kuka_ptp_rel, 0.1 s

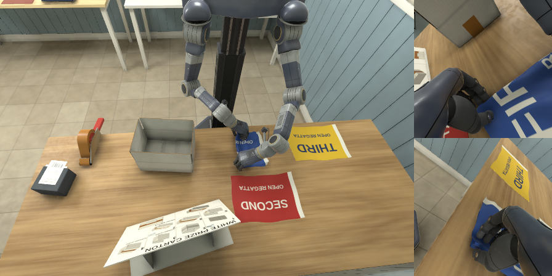R joints 24 13 -52 93 42 -82 -60, 362 11 823, 0 0 -100, 0 100 0, 18, tips 15 32 124, 21 65 126, 4 64 125, -12 61 122, -29 66 110. L joints 11 48 -53 50 71 -70 -71, 539 10 822, 0 0 -100, 0 100 0, 17, tips 15 -31 124, 21 -63 126, 4 -64 125, -13 -62 122, -29 -64 110. Torso joints 630. Base. Camera 973 -227 1745, -54 6 -84, 5 100 3

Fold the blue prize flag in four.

R: PTP_REL {A1 0.07, A2 -0.03, A3 0.02, A4 0.10, A5 -0.01, A6 -0.11, A7 -0.02}
R: GRIP(23.6)
L: GRIP(24.0)
L: SET_little({little_x 0.7, little_y -2.6, little_z -0.6})
